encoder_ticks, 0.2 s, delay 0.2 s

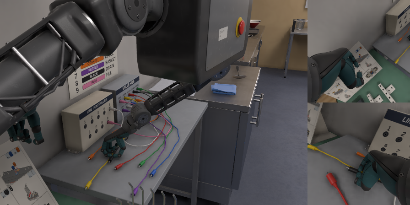R joints 10 37 -59 86 22 -22 39, 393 -111 -3, -10 28 -95, 94 35 1, 0, tips 18 37 105, 19 55 106, 6 43 73, -10 40 65. L joints -8 69 -23 142 33 -75 58, 334 258 266, -21 0 -98, -98 1 21, 8, tips 17 -30 107, 18 -64 108, 6 -44 74, -10 -40 66. Torso joints 630. Base. Camera -306 647 672, 50 -77 -39, -84 -55 0
2164,2472,1372,3032,2300,1802,2497,0,18,37,105,19,55,106,6,43,73,-10,40,65,1961,2837,1791,3660,2424,1200,2705,8,17,-30,107,18,-64,108,6,-44,74,-10,-40,66,630,0,0,2048

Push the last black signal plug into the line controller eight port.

2159,2492,1382,3078,2300,1772,2504,0,19,48,99,21,44,101,6,43,68,-10,40,61,1961,2837,1791,3660,2424,1200,2705,9,17,-29,107,17,-64,108,6,-44,74,-10,-40,66,630,0,0,2048
